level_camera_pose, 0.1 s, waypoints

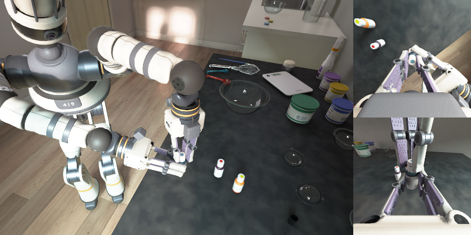R 21 491 391, 96 22 -16, -17 0 -99, 26. L 28 447 389, 0 100 0, -90 0 -43, 18. Camera 598, 2 64 77, 100 -3 0
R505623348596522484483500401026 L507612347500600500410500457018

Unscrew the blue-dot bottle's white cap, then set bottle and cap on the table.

R505623348596523485484500401001 L507612347500600500410500457000
